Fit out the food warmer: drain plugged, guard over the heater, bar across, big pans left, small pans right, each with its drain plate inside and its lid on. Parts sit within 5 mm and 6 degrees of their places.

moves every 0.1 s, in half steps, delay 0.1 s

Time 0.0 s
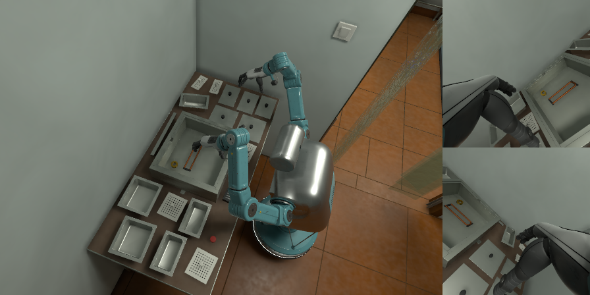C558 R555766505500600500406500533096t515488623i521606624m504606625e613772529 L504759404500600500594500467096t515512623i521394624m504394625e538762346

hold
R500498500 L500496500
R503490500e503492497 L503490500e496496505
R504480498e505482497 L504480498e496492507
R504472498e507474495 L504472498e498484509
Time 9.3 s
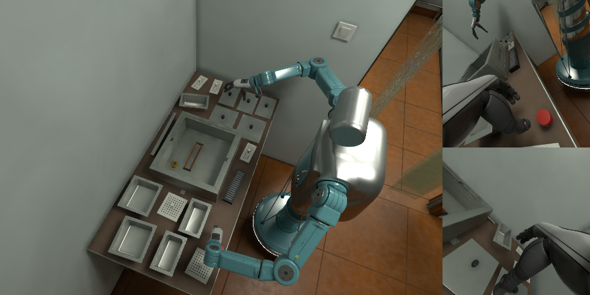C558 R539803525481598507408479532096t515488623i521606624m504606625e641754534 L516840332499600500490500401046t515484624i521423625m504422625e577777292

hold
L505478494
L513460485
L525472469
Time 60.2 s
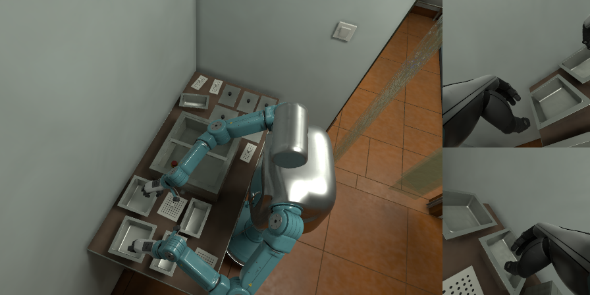C558 R439823379487599500401487499025t515527625i521567625m504567626e515771438 L440803314480598502597520489041t515481624i521425626m504425625e533781272

R499510502
hold
hold
R500508500499502507500t500495500i500505501m500505500
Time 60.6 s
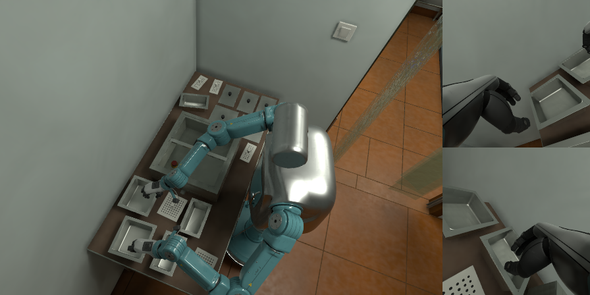C558 R438825379487599500401487499025t515527625i521567625m504567626e515770437 L440803314480598502597521489041t515481624i521425626m504425625e532781272

R499516502500502516500t500493500i500508501m500507500
R500524503500500524500
R503528503499500528500
R503532503499500526500
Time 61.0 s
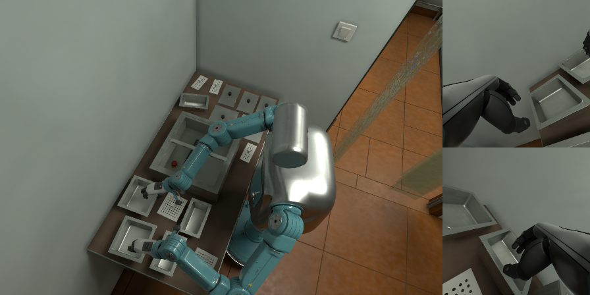C558 R438829379474597500403474500038t515520625i521574626m504573626e516774438 L440803314480598502597521489041t515481624i521425626m504425625e532781272

R500534500499500520500
R500542500501500511500
R500550500
R500544500
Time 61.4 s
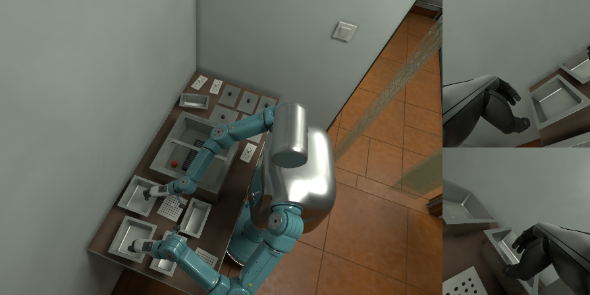C558 R438837380462593500407462500039t515520624i521575626m504574626e519780438 L440803314480598502597521489041t515481624i521425626m504425625e532781272

R502532501
R501516498
hold
hold
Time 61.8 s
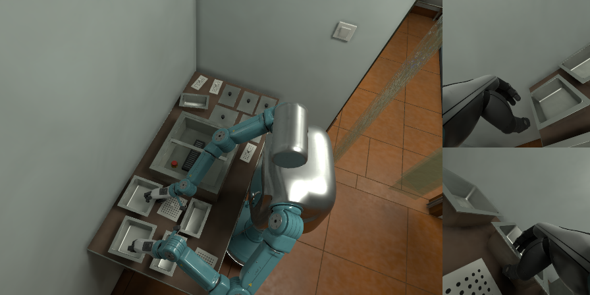C558 R438842379463593500407463500039t515520624i521575626m504574626e521783434 L440803314480598502597521489041t515481624i521425626m504425625e532781272

hold
Rt500516500i501487500m500487500
Rt502529495i501479495m501480492
Rt504534490i500479494m501480492
Rt506533486i499480492m501481489
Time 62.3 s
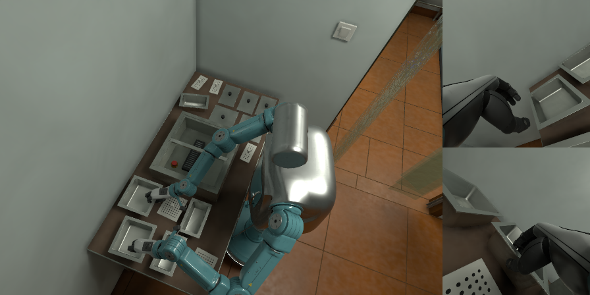C558 R438842380463593500407463500004t516539623i522559624m505558621e522783434 L440803314480598502597521489041t515481624i521425626m504425625e532781272

Rt507532481i498481490m500483488
Rt506534477m500484487
Rt504534476i499481490
Rt503532477
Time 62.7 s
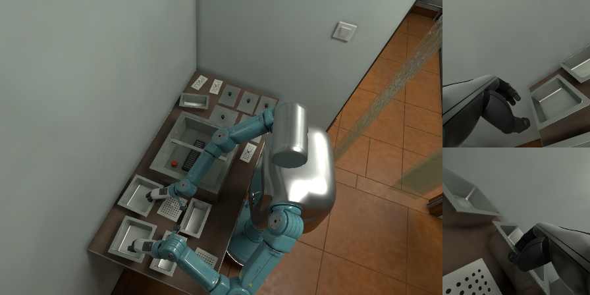C558 R438843379463593500407463499000t520546620i517558622m505553618e522783434 L440803314480598502597521489041t515481624i521425626m504425625e532781272

Rt499529479i503480490m501486490
Rt495528481
hold
Rt495527482
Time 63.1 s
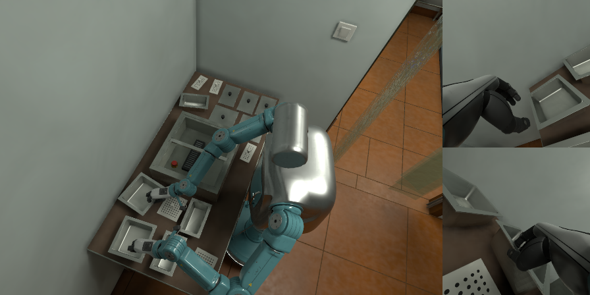C558 R438842380462593500407462500000t525548619i523559623m504551616e522783434 L440803314480598502597521489041t515481624i521425626m504425625e532781272

Rt492528481
Rt490528481i496478489
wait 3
R501492498499496502500e494492510
R503482497500492506500
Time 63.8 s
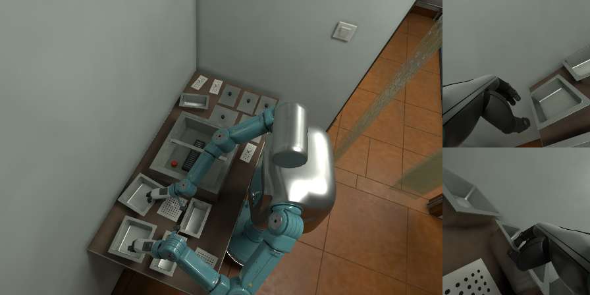C558 R438842380462592501408462500000t525548619i524559623m504551616e522783434 L440803314480598502597521489041t515481624i521425626m504425625e532781272

R501472498502488513500
R502464501504488517500
R500452503504492511500
R502438501
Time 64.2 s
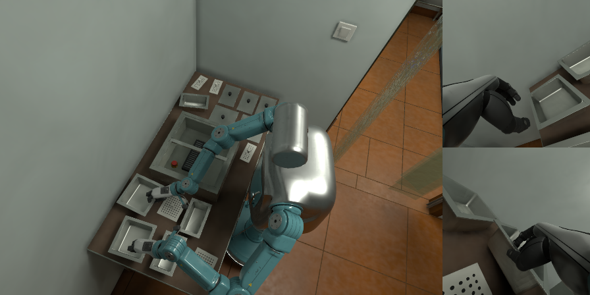C558 R438837379455589499411455493000t525548619i524559623m504551616e520782440 L440803314480598502597521489041t515481624i521425626m504425625e533781272

R502418501e481464531
R505404507e478456537
R519402524e484460555
R535414542e494466571
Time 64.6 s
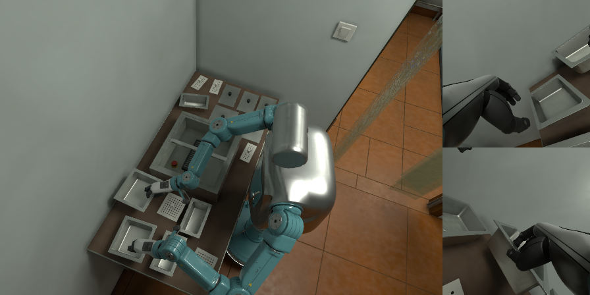C558 R438821380454589498412454491000t525548619i524559623m504551616e517775447 L440803314480598502597521489041t515481624i521425626m504425625e533781272

R552436562e506478585
R565460575502502501500e518488592
R569478582e528494593
R571484583e535496591
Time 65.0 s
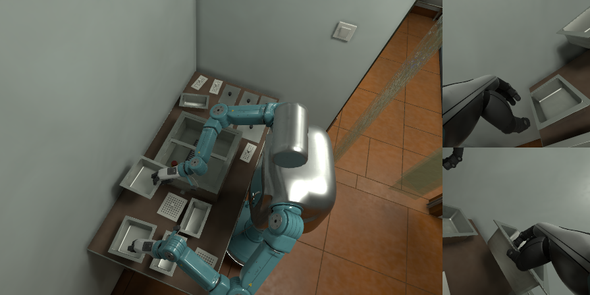C558 R449807392454589499412454491000t525548619i524559623m504551616e518770464 L440803314480598502597521489041t515481624i521425626m504425625e533781272

R574488583500502500500e542496589
R574488583e548492587
R571488583e555488583
R571490583e562488578
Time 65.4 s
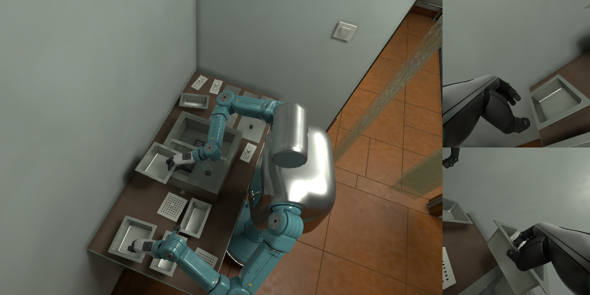C558 R464804409453588499412453492000t525548619i524559623m504551616e526769483 L440803314480598502597521489041t515481624i521425626m504425625e533781272

R568502578500502500500e564490572
R558514567e563494558
R537528543503502500500e545504534
R518534519e522512511
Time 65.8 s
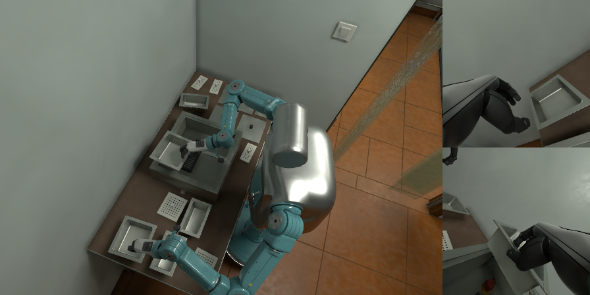C558 R478804425453588499412453493000t525548619i524559623m504551616e540767499 L440803314480598502597521489041t515481624i521425626m504425625e533781272

R505524504
hold
R500500500
hold
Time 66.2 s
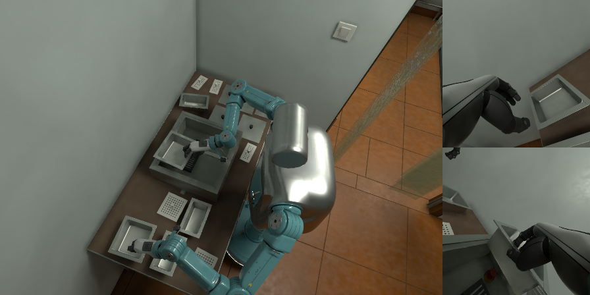C558 R480809428454589500412454493000t525548619i524559623m504551616e542768500 L440803314480598502597520489041t515481624i521425626m504425625e533781272

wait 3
R502498501
hold
R499496502500500503500
hold
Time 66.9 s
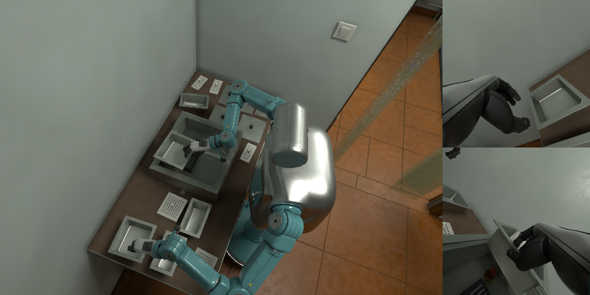C558 R480809428454589500412454493000t525548619i524559623m504551616e543768500 L440803314480598502597521489041t515481624i521425626m504425625e533781272

R500498500
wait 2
R506520500501494498500
R508542497501490496500
R508558499500492494500
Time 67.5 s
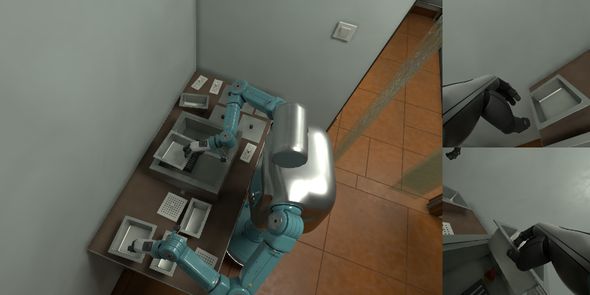C558 R480810428454589499412454492000t525548619i524559623m504551616e543769501 L440803314480598502597521489041t515481624i521425626m504425625e533781272

R506558500498496496500
R504552501498500496500e505514497
R504542501498500496500e501510496
R502534501498500496500e500508497
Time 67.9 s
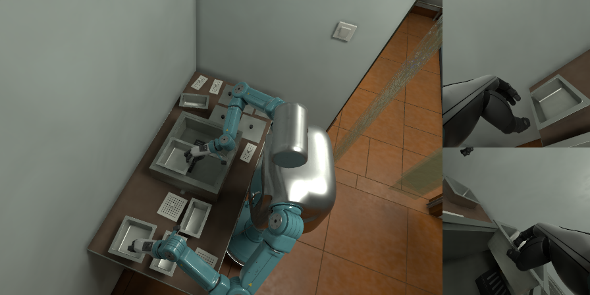C558 R482823427458591497410458489000t525548619i524559623m504551616e545773500 L440803314480598502597521489041t515481624i521425626m504425625e533781272

R500528500497500495500
R494516500
R490508499
R487504499
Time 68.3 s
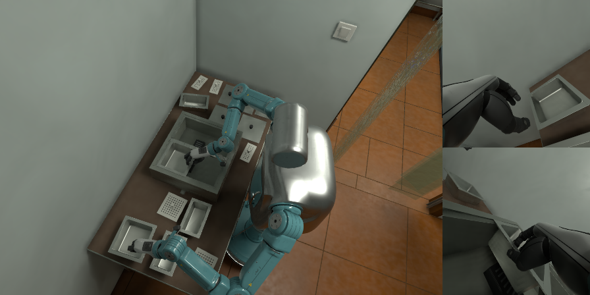C558 R481828428460592496409460490000t525548619i524559623m504551616e545774500 L440803314480598502597521489041t515481624i521425626m504425625e532781272

R486502501
hold
R496502499
hold
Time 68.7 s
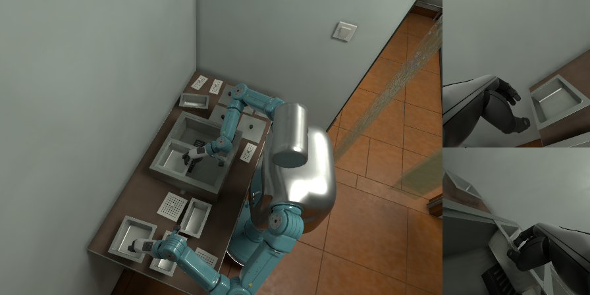C558 R479829428460592496409460490000t525548619i524559623m504551616e545774499 L440803314479598502597521489041t515481624i521425626m504425625e532781272

hold
R496502499500500497500t497515492i498489495m501493495 L498508506500508500500t500495500i500505500m500505500
Rt500501500i500499500m500499500 L495516514500516497500
R496500499t500499500i500501500m500501500 L493524520498526496500t500495500i500506500m500505500
R498500499t499499500i500502500m500502500 L492528525500532497500t500496500i500504500m500504500
